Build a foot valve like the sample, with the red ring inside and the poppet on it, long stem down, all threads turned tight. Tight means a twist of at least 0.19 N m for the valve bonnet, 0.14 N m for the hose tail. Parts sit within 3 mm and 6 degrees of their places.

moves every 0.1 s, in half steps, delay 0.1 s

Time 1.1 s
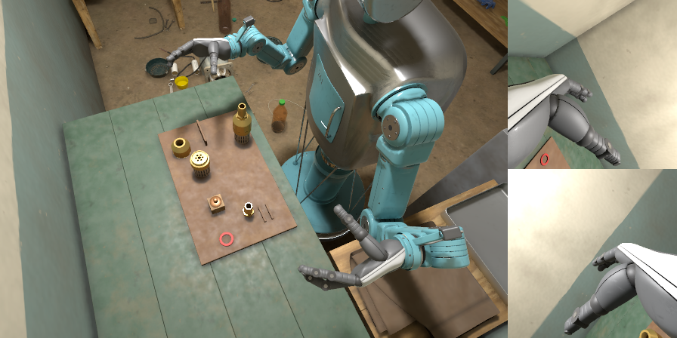C562 R460646399473487405404497527096t515488623i521606624m504606625e536705473 L529631282414482548551473582096t515512623i521394624m504394625e586699312

hold
B498505500
B492517500
B485531500
B481540500
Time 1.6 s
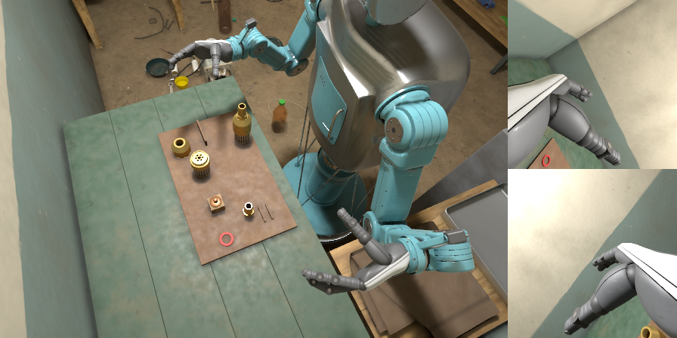C562 R463647396473486405404497527096t515488623i521606624m504606625e538705471 L531631278414483548551473582096t515512623i521394624m504394625e588699309

B480540500
B484532500
B491518500
hold
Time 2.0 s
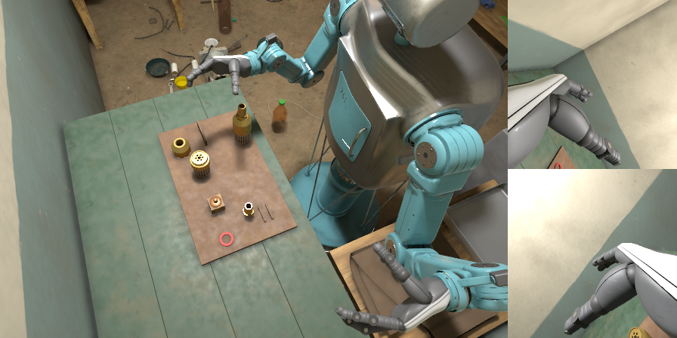C562 R475646382473487405404497527096t515488623i521606624m504606625e550705457 L544631264414482548551473582096t515512623i521394624m504394625e600699296

hold
hold
hold
hold
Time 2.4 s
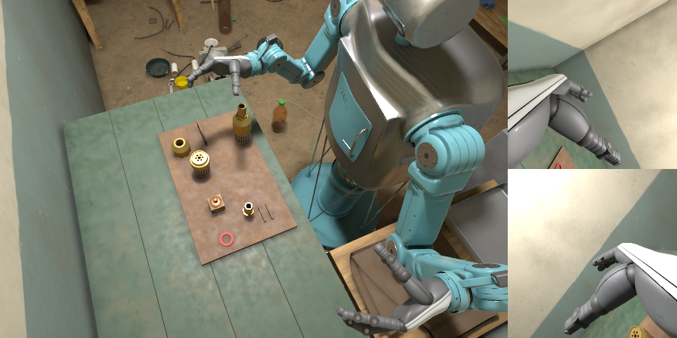C562 R475646382473487405404497527096t515488623i521606624m504606625e550705456 L544631265414483548551473582096t515512623i521394624m504394625e601699295

hold
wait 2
R500498500 L500498500
R502488501e510494480 L502488501e527488500
R502470501e522480463 L504472501e552468501
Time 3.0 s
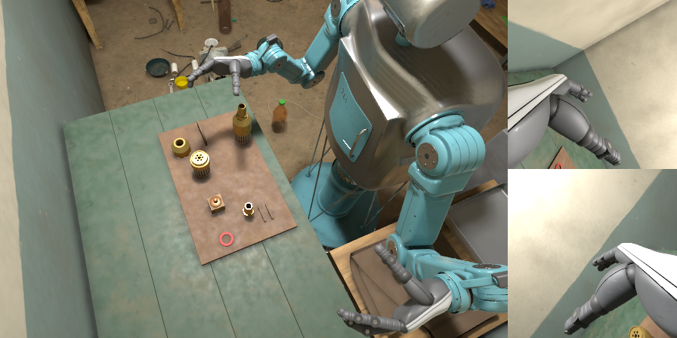C562 R475646382473487405404497527096t515488623i521606624m504606625e550705456 L544631265414482548551473582096t515512623i521394624m504394625e601699294

R504454501499500502500e524466455 L504456501499500502500e558452501
R502446501e517460457 L502446501e552444493
R500448500e512458462 L500448500e545444491
R498454499e511456472 L500454500e535448494
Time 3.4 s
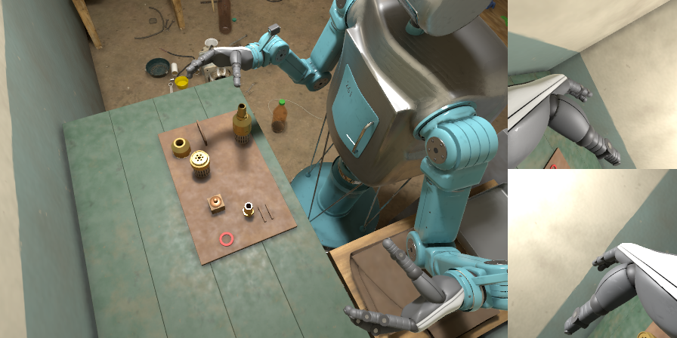C562 R475637383474486405404496527096t515488623i521606624m504606625e554699448 L544623265414482548551474582096t515512623i521394624m504394625e612690294

R500460500e513456477 L500458500e530450499
R498462499e515456478 L498462499e530450499
R498468499e517458480 L499468497e530452503
R498480499501500498500e520464483 L499480497501500498500e529462509
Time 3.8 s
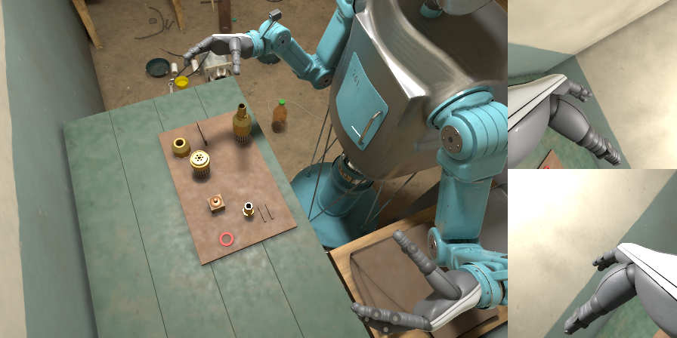C562 R475628382474486405404496527096t515488623i521606624m504606625e557690442 L544613265414482548551474582096t515512623i521394624m504394625e619679293

R498494499e515482486 L498494499e521478507
Le510494501
hold
hold
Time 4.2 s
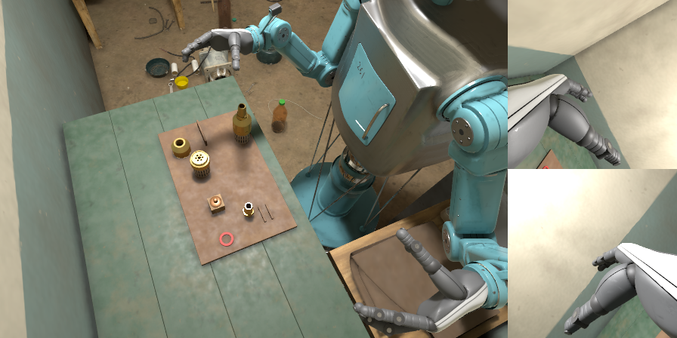C562 R475626382474487404404497527096t515488623i521606624m504606625e560685440 L544611265414483548551473582096t515512623i521394624m504394625e623674294

hold
hold
R500500500 Li498500500m500512501
Li496500500m500543488
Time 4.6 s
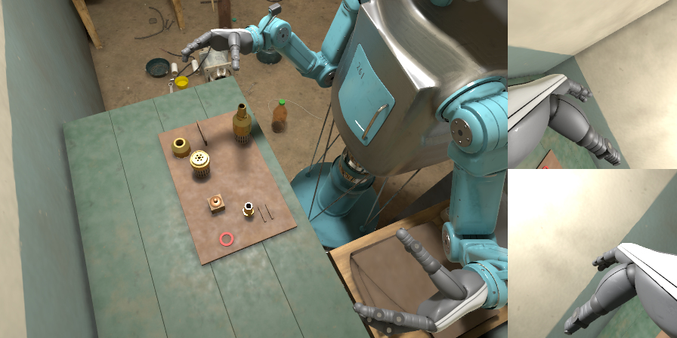C562 R475626382474487404404497527096t515488623i521606624m504606625e559685439 L544611265414483548551473582096t515512623i521394624m504394625e623674294

Li495500500m501558464
Lm502543455
Li498500500m502519466
hold
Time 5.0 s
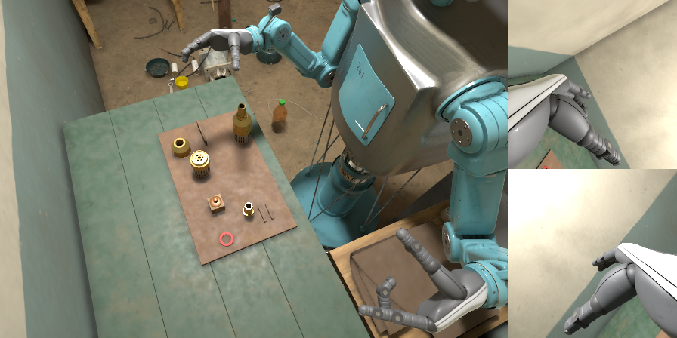C562 R475626382474487404404497527096t515488623i521606624m504606625e560685439 L544611265414483548551473582073t515512623i516395624m505452593e623674294

Lm500502493
Lm500501495
Rm500499500
Ri498500500m500488501
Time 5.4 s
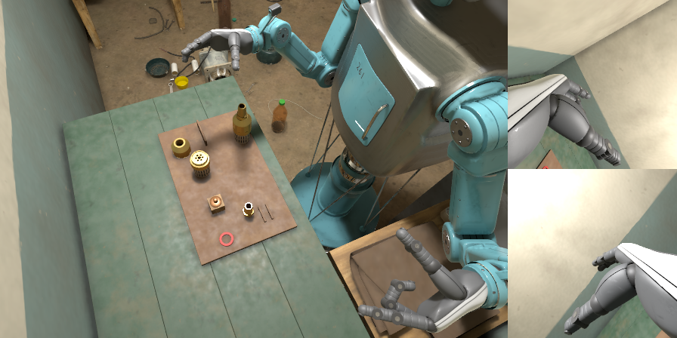C562 R475626382474487404404497527096t515488623i521606624m504606625e560685439 L544611265414483548551473582071t515512623i516395624m506457576e623674294

Ri496500500m500457488
Ri495500500m501442464
Rm502457455
Ri498500500m502481466
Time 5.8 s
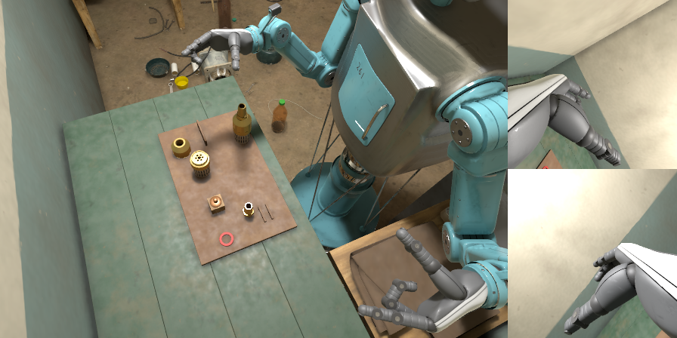C562 R475626382474487404404497527081t515488623i517606624m504562612e560685439 L544611265414483548551473582071t515512623i516395624m506457574e623674294

hold
Rm500498493
Rm500500495
R499506496503500499500t500505501i500495501 L495506503498500499500t500495501i500504501
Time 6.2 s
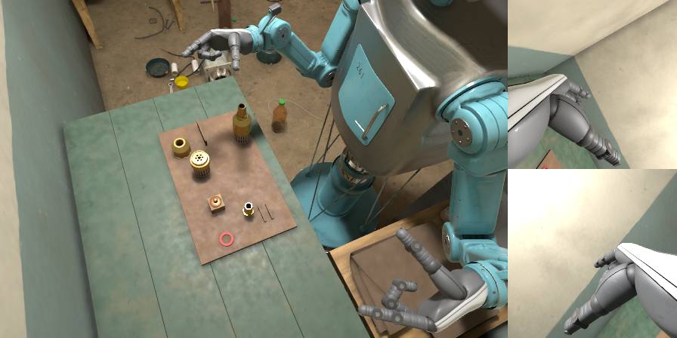C562 R475626382474487404404497527072t515488623i516605624m506544578e560685439 L544611265414483548551473582071t515512623i516395624m506457574e623674294

R499518489507498498500t500510501i500490501e493500521 L487518508495500494500t500490501i500510501
R499536477514496496500t500512501i500488501e482498545 L476538518491502489500t500488501i500512501
R497558461525494493500t500511499i499487495e468494561 L462562528484502485500t500489499i499513495
R497576449532490491500t500511494i500487488e458488562 L449580535477502478500t500489493i500513488
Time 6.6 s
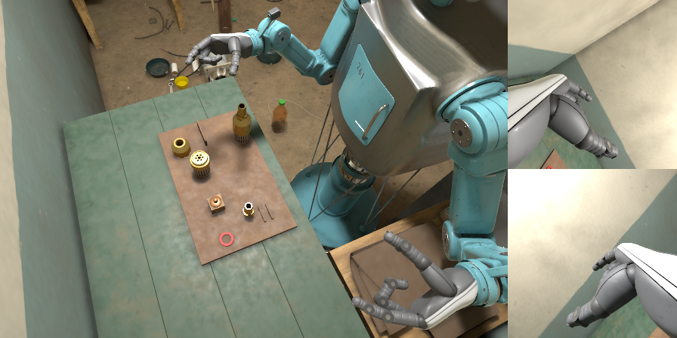C562 R475630380475492404403497526058t515497624i516595625m506544574e558685444 L541615266414488549550474582057t515503624i516405625m506457574e623675295

R495590442536490490500t500512486i501487483e454484548 L444588539474504475500t500488486i500512484
R496594440539490489500t500511484i501490488 L441592540475504473500t500490485i500504492
R496592438541488490500t501509488i501490494e459486504 L441594540475504473500t500495491i500502495
R497592436540488492500t501511494i501491499e449482501 L441594540475504473500t500497499i501504498
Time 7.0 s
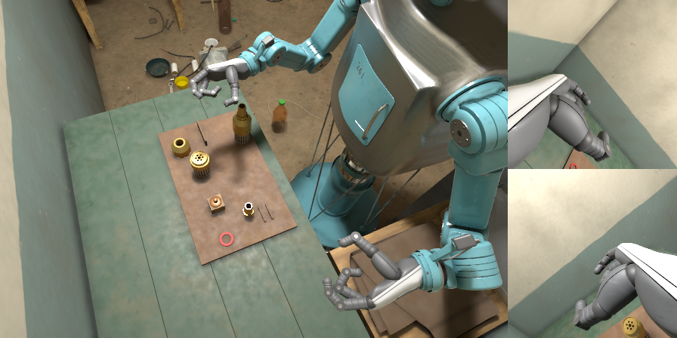C562 R474649368481518403402498519033t516513612i516577609m506544574e550683452 L529634274415511551548480585034t516487612i515420611m506457574e624677300

R494594437540490493500t500503498i500499499e453484490 L441594542475504473500t500500499i500501498
R494594437540488493500t500510497i501493497m500500498e453482477 L439594542475504473500t500500499
R497592436542488494500t500501500i500498500m500499500e446476473 L439592540475504473500
R497592436541490496500t500502500e437468472 L441592542475502473500
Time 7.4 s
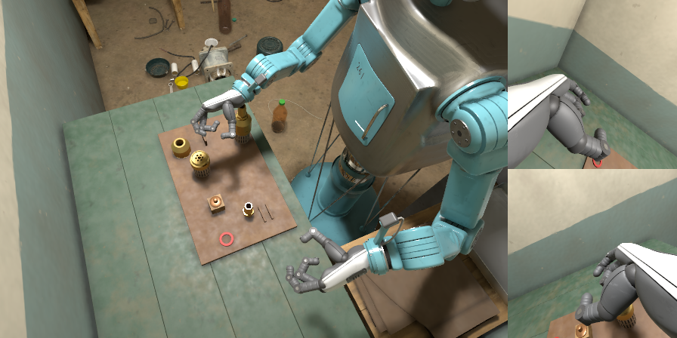C562 R474669355491546412400499510021t516522606i517570607m506544574e540679450 L517655283421536549548486587031t516485609i516422609m506457574e621679303

R496592438539490495500t501501501m500500501e448470459 L440594544475502473500
R495586442533490496500t501505499i501494498m500500499e469478446 L438594544475504473500
R498576447526492498500t501500500i500501500m500501500e486486443 L439594542475504473500
R498560460517496499500t500499500i500501500e495492455 L441594542475504473500
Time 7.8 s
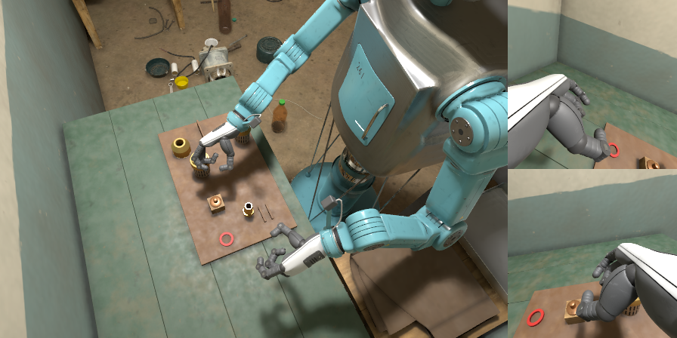C562 R473690342498569427400500502015t517526606i517567607m506543574e530674441 L504675291431559543548493588031t516486609i516421609m506457574e612682306

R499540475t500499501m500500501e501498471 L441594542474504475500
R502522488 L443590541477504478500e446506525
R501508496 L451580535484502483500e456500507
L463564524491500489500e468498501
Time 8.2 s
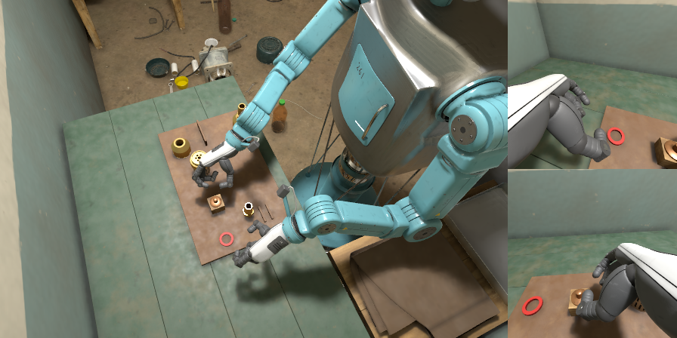C562 R473699336500574433400500500016t517525607i517568607m506544574e530673434 L492696300445577533550499587031t516486609i516421609m506457574e600684312

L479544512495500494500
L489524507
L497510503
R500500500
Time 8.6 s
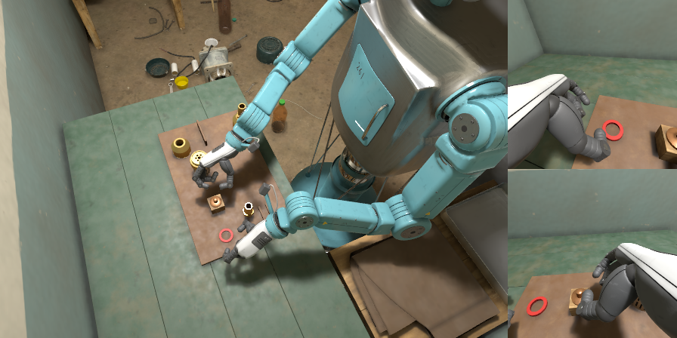C562 R473699336500574433400500500015t517525607i517568607m506544574e530673434 L487706303449581529550500587031t516486609i516421609m506457574e595684312

hold
hold
L497496501500510500500
L493494502500522500500
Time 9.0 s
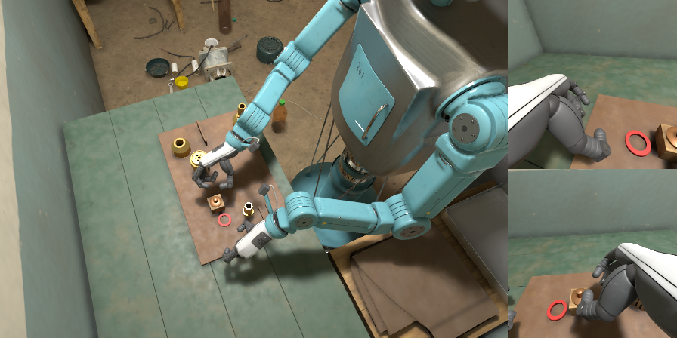C562 R473699336500574433400500500015t517525607i517568607m506544574e530673434 L486707303449581530550500586031t516486609i516421609m506457574e595684313

L487492507500538500500
L486492512500554500500
L483490514500566500500
L481488513500570500500
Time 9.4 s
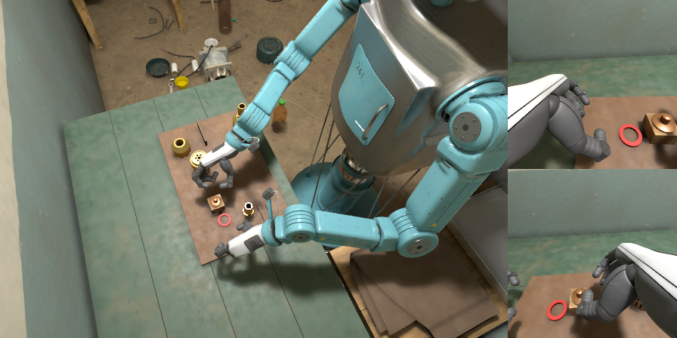C562 R473699336500574433400500500015t517525607i517568607m506544574e530673434 L484705306461581544575500567031t516486609i516421609m506457574e594680301

L481488513500570500500
L481488515502570501500
L479488514502568501500
L480490517500566500500
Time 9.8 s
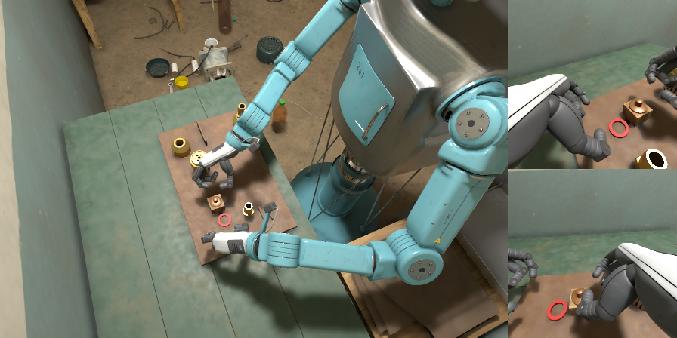C562 R473699336500574433400500500015t517525607i517568607m506544574e530673434 L481703309487581557597500522031t516486609i516421609m506457574e585669284

L485504521500552500500
L491516522502536501500
L498522520502520501500
L500520515500508500500
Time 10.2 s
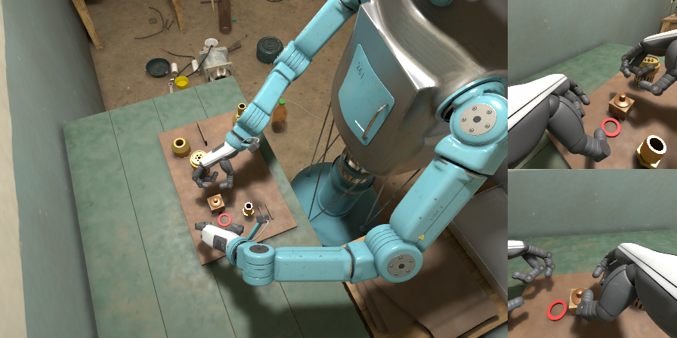C562 R473699336500574433400500500015t517525607i517568607m506544574e530673434 L479704314506581559599500489031t516486609i516421609m506457574e572663285

L502514507
hold
hold
hold
R500510492 L500512508
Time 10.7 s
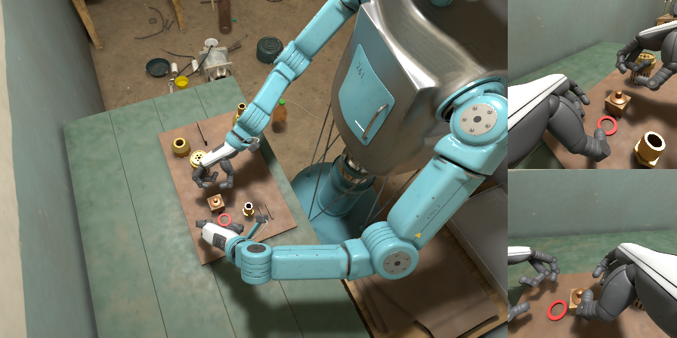C562 R473699336500574433400500500015t517525607i517568607m506544574e530673434 L479707315508581558599500487031t516486609i516421609m506457574e571664286

R501522484 L501526517
R501532475 L504540526
R501536471 L504544528
R501530477 L503536524
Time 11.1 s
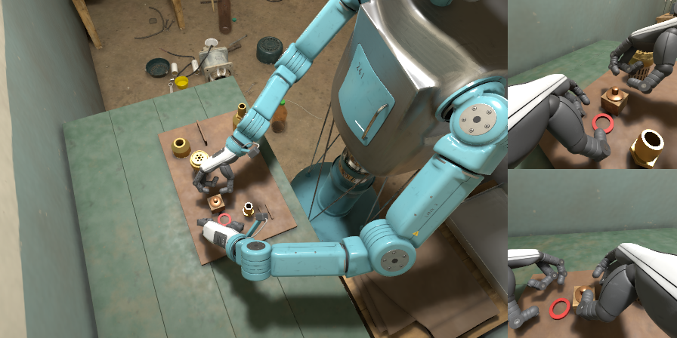C562 R474703333500574433400500500015t517525607i517568607m506544574e531673431 L480711318507581558599500487031t516486609i516421609m506457574e571666289

R500518487 L502522513
R500508494 L502510507
hold
hold
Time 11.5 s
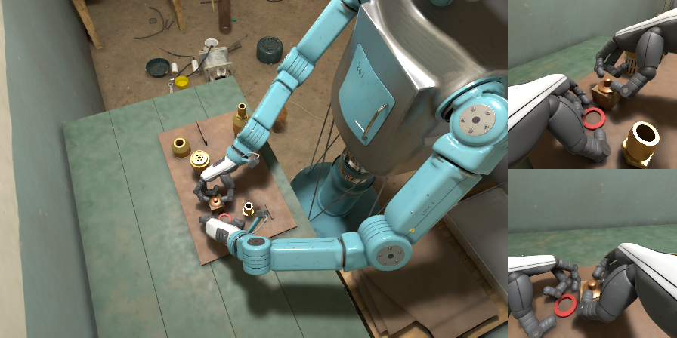C562 R474708330500574433400500500015t517525607i517568607m506544574e532673427 L480717321508581558599500487031t516486609i516421609m506457574e571668291

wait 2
L498502499
L498506499
L500508500
L500500500
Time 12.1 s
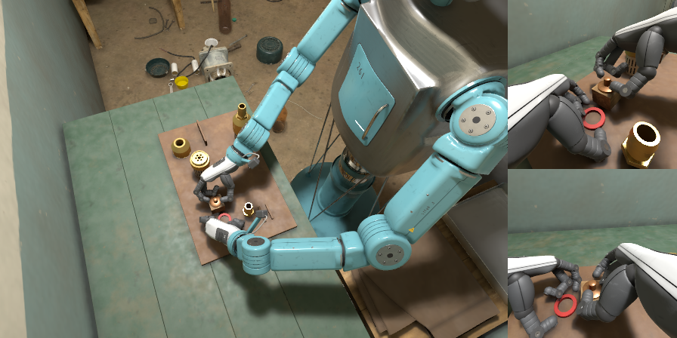C562 R474708330500574433400500500015t517525607i517568607m506544574e532673427 L480717322507581558599500487032t516486608i516421609m506457574e570668292

hold
Lt499500500
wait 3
Rt500503500i500498501 Lt500498498i501502499
Rt500505500i500496501 Lt501495498i501505499
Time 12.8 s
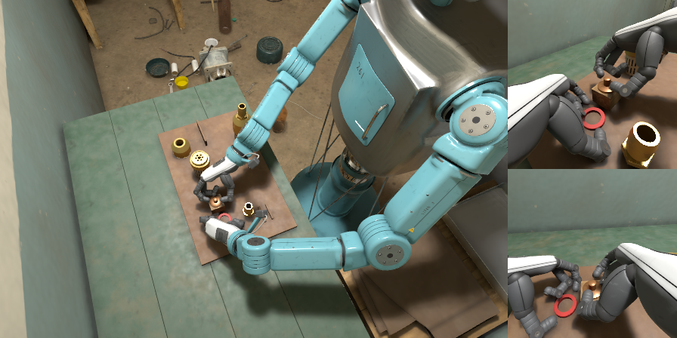C562 R474708330500574433400500500015t517526607i517568607m506544574e532673427 L480717322507581558599500487031t516486608i516421609m506457574e571668292

Ri500495500
Ri501495500 Lt500495500i500505500
Ri501495500 Lt500496500i500505500
Rt500502500i500495500 Li500505500
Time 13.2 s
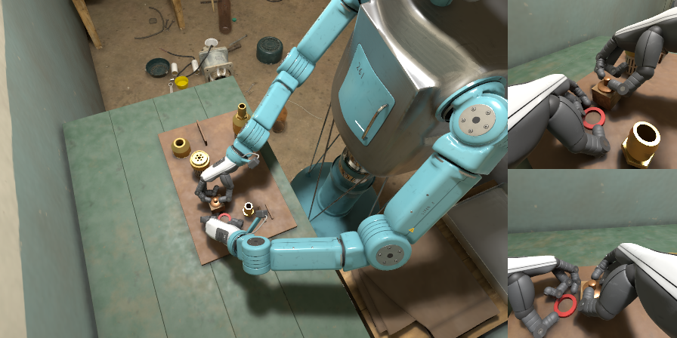C562 R474708330500574433400500500008t517530607i518563608m506543574e532673427 L480717322507581558599500487023t516480607i516427608m506457574e571668292

Rt500502500i500495500 Lt501498500i501505500
Rt500503500i500495500 Lt500501499i500501499
Rt501503500i501494500 Lt500499499i501503499m500500498
Rt500500499i500499499 Lt499498499m500500497
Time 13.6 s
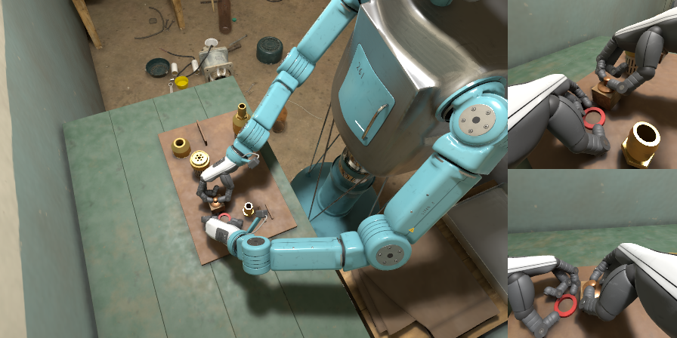C562 R474708330500574433400500500003t517533607i518557609m506543574e532673427 L480717322507581558599500487021t517480607i517430608m506457574e571668292

Rt501502498i501498498m500500499 Lt500496499i500503499m500500497
Rt501504497i501496497m500500497 Lt500498499m500500497
R500498500t501505497i501495497 Li500503499m500500497
R500490500t500505498i501493497m500500497 L500494500
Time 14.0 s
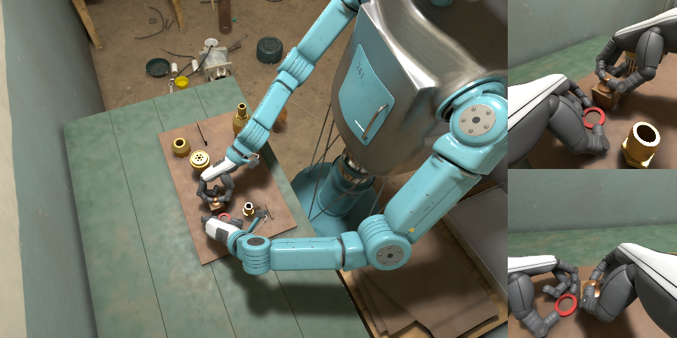C562 R474708330500574433400500500002t518534606i519557608m506544572e532673427 L480717322507581558599500487021t517479607i517429608m506457570e571668292

R500478500t500505498m500500497 L502482501m500499498
R500460500m500500497 L502458501
R499442502m500500497 L499438502
R499432510500498500500 L495420509500496500500
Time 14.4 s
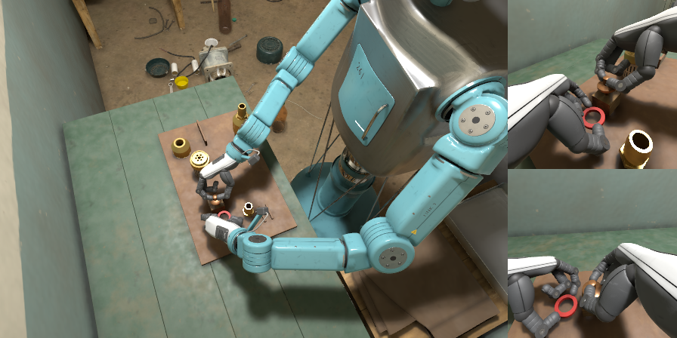C562 R474702330500574432400500500001t518534606i519556608m506544569e532672428 L480711322507581558599500487021t517479607i517429608m506456568e571667290

R497430522500496500500m500500497 L492414520500490500500
R493436548500490500500e469488551 L483422543500478500500
R489442574500486500500m500500497e465486579 L474434563500466500500
R487452595500482500500e467484599 L466442582500458500500
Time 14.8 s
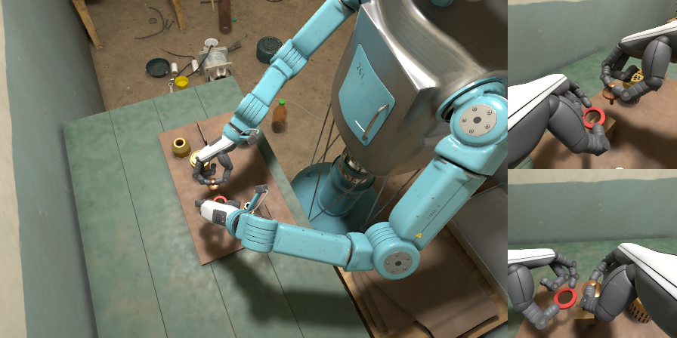C562 R473688337503574433400500496001t518534606i519556609m506544566e527671433 L477695328501581558600500499021t517479607i517429608m506456568e572665287

R488464605500478500500 L463448587502454501500t500498499i501504499
R486472611500476500500m500501498 L460448588502452501500m500500499
R486476613501478498500 L462448589500452500500t500497499i501505498m500500498
R485486608501478498500 L463454585500454500500t499497499m500500498e447498578
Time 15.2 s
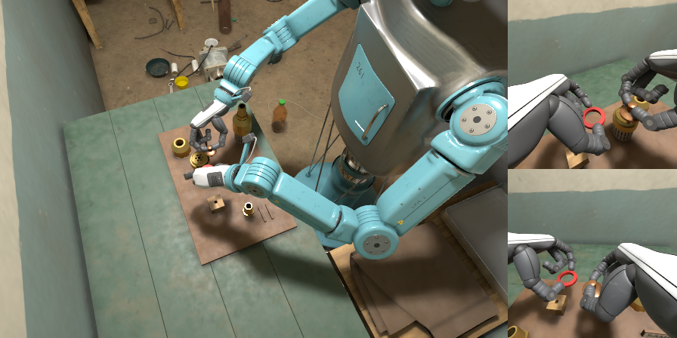C562 R470680359513574434402499481002t518534606i519556609m506544563e522667455 L468683346482581556595500531021t517479607i517429608m506456567e566668298

R487498603500480500500 L465466579500456500500m500500498e444480558
R488504578498484499500 L473498559499466502500e461484544
R492508552498490499500 L481532540499478502500
R496506526 L492562519500488500500
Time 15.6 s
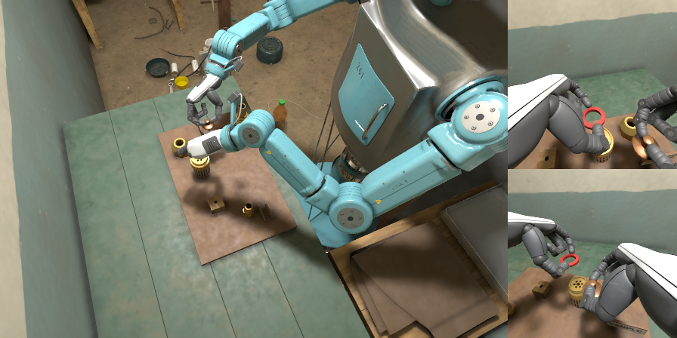C562 R468680378521574436405500468002t518534606i519556609m506545562e522659474 L461679360467581548583500556021t517479607i517429608m506456565e555666311

L498570506t500499499i500504499m500500501
L500556500m500500502
L500534500
L500516500m500500502
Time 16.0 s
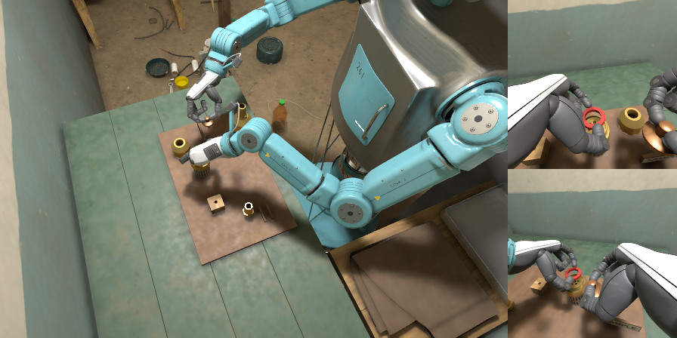C562 R468680380522574436405500467002t518534606i519556609m506545562e522658477 L460692362466581547581500558021t517479607i517429608m506456566e558670316

hold
hold
L500504500
R500500500500498500500 L501508498499500502500
L502514501
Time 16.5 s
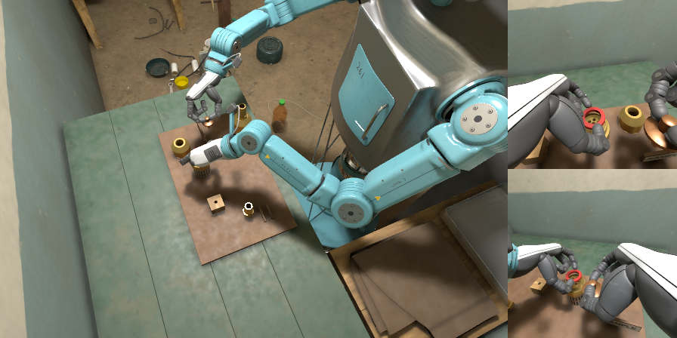C562 R467681380522574436405500468002t518534606i519556609m506545562e522658477 L460693362466581547581500558021t517479607i517429608m506456568e559670316

L503518499
L500514500
L500508500
L500504500
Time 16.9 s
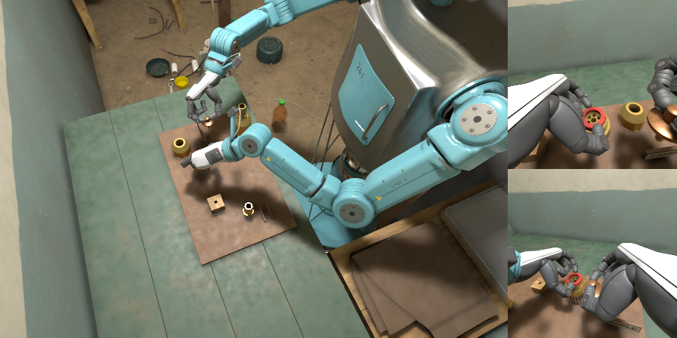C562 R468681380522574436406500467002t518534606i519556609m506545562e522658477 L460696361465581547581501558021t517479607i517429608m506456568e560671316

hold
hold
Li500503499
Lt500499500i500501500
Lt500501500i500499500
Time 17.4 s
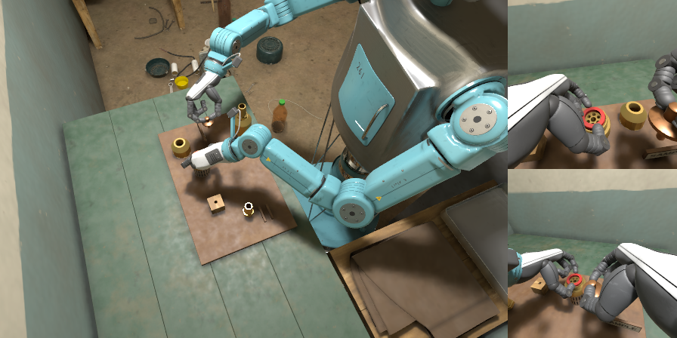C562 R468681380522574436406500467002t518534606i519556609m506545562e522658477 L460697361465581547581501558021t517479607i517429608m506456568e560671316

Lt500502500
Lt500503500i500497500
Lt499506502i499492500m500500503
Li499493501m500501504
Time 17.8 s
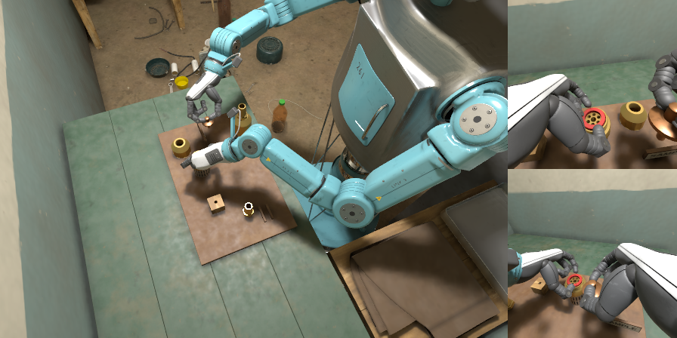C562 R468681380522574436406500467002t518534606i519556609m506545562e522658477 L460697361465581547581501558025t517481607i517427608m506456568e560671316

Lt499503501m500501505
hold
Lm500500502
Rt500504498i501493495
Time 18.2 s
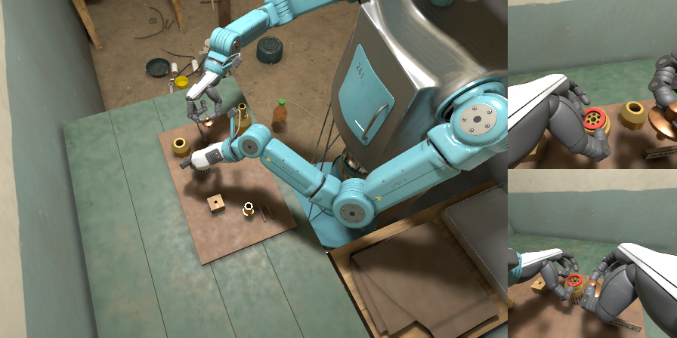C562 R468681380522574436406500467002t518534606i519556609m506545562e522658477 L460697361465581547581501558031t516485608i516421609m506457573e560671316

hold
Lm500500501
R499500497500502500500 L501492498
R497500491500504500500 L504484495
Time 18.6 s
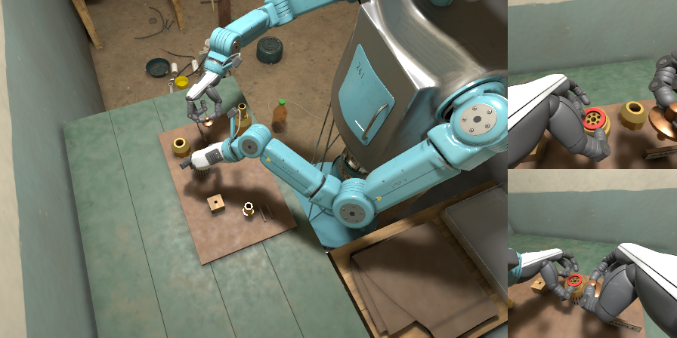C562 R467681380522574436406500467002t518534606i518556608m506545562e522658477 L460697361465581547581501558031t516485608i516421609m506457574e560671316

R492500470500512500500 L518472483505496504500e516504476
R485500447500520500500 L536466465513492510500e540516460
R479502426502526501500 L558470441522486517500
R476506417502530501500 L571480428529482522500
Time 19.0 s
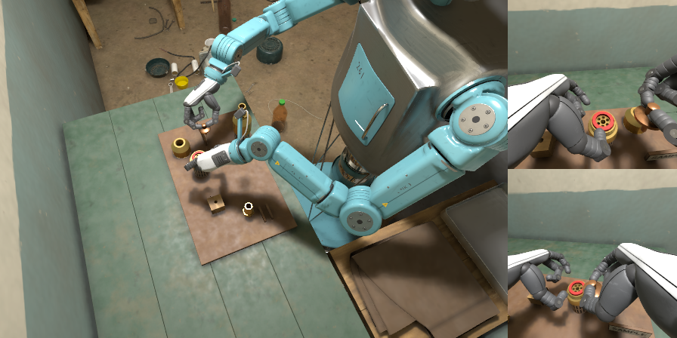C562 R465681372516574434403500477002t518534606i518556608m506545562e521661471 L465690356459576550579501562031t516485608i516421609m506457574e564673312

R481516433500526500500 L563496440529482522500
R488526458500516500500 L543510461522486517500
R495528482500508500500 L517518486512492510500
R498520493 L499518502
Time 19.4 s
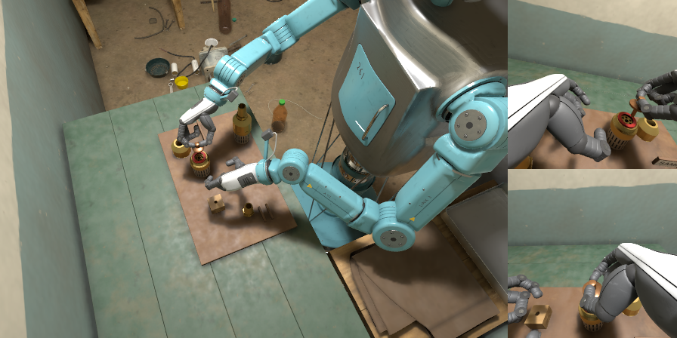C562 R461685360506574433400500492002t518534606i518556608m506545562e521666455 L476689346444560557571500570031t516485608i516421609m506457574e584680305

R500512500 L494512506
L499506504
hold
hold
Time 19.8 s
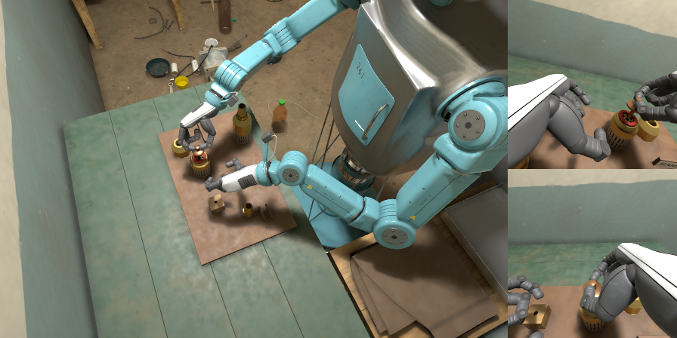C562 R461687359505574433400500492002t518534606i518556608m506545562e522667454 L476692347443559557571500571031t516485608i516421609m506457574e585680306

hold
R498500499499500504500
R498502499498502506500
R498506499498502506500
R499506497
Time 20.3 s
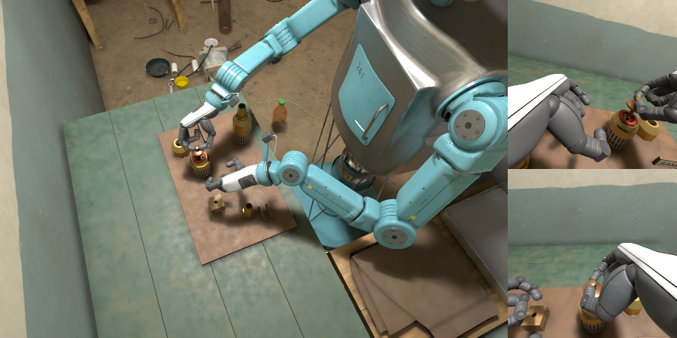C562 R461687359503573432400498493002t518534606i518556608m506545562e523668454 L476692347443559557571500571031t516485608i516421609m506457574e585680306

R500510500
R502510501
R500510500
R500510500
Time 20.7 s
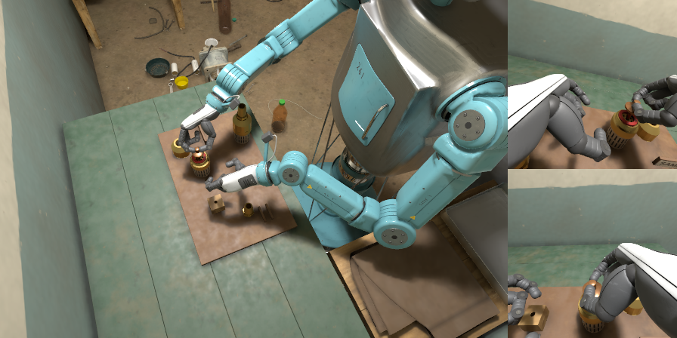C562 R461689359502573432400497493002t518534606i518556608m506545562e524669454 L476692347443559557571500571031t516485608i516421609m506457574e585680306

R500510500
R500510500
R500510500
R500510500e497496503
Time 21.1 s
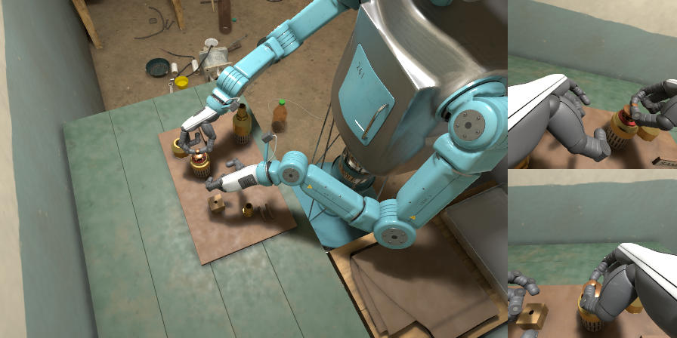C562 R461691359502573432400497493002t518534606i518556608m506545562e525669454 L476692347443559557571500571031t516485608i516421609m506457574e585680306

R500508500e495496503
R499508502e497500501
R500510500e503502499
R500510500e503502499
